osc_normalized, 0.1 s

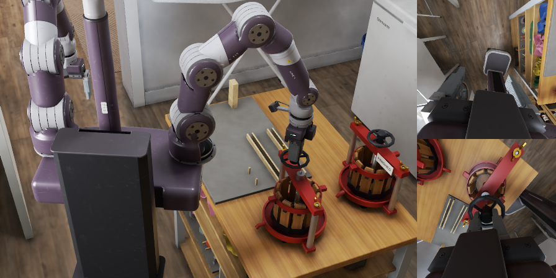R 162 -484 294, 1 0 -100, -92 39 -1, 27. L 346 225 340, 0 0 -100, 0 -100 0, 94. Base. Camera -1123 -312 1408, 77 5 -64, 7 -100 1

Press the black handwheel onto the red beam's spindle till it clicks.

[-0.022, -0.040, 0.020, 0.000, 0.000, 0.000, 1.00, 0.000, 0.000, 0.000, 0.000, 0.000, 0.000, -1.00, 0.000, 0.000, 0.000]
